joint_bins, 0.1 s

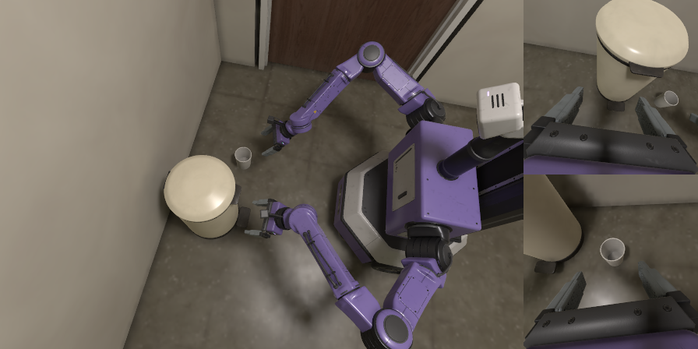R joints 107 40 54 102 47 46 56, 623 -149 214, 60 16 -78, 24 -97 -2, 94. L joints 127 56 54 117 46 62 54, 596 219 356, 71 -4 -70, -4 -100 1, 94. Torso joints 55. Camera 553 448 1311, 5 -38 -92, -98 -20 3

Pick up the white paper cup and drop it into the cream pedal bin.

118 119 129 112 130 122 127 255 128 128 128 128 128 128 128 255 128
